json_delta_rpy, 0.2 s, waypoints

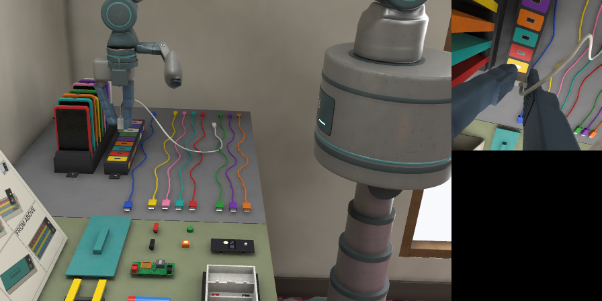R 634 60 117, 0 0 -100, -100 1 0, 15. Base. Camera 444 1160 539, -4 -91 -40, -100 2 4

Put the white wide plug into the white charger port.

{"arm": {"position": {"x": -23.9, "y": -43.1, "z": 6.1}, "rotation": {"roll": 1.0, "pitch": 0.3, "yaw": -0.6}, "grip": 0.00}, "base": {"forward": 0.2, "left": -0.1, "turn_left": 0.0}}
